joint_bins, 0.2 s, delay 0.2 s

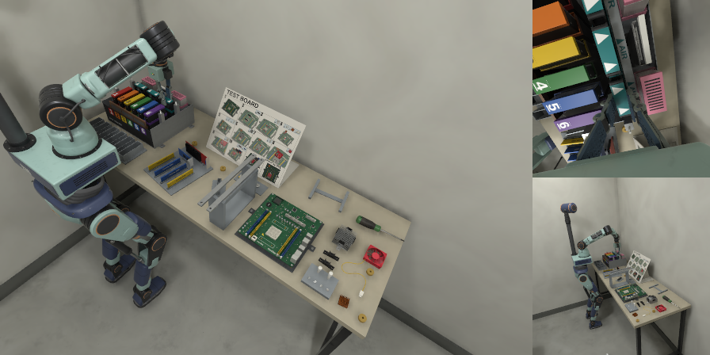R joints 29 62 66 100 -65 64 -30, 526 125 154, 2 0 -100, 100 0 2, 24. Torso joints 405. Base. Camera -302 -895 1009, 61 31 -73, 55 -83 11

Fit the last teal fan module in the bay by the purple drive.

128 128 128 128 128 128 128 72 128 128 128 128
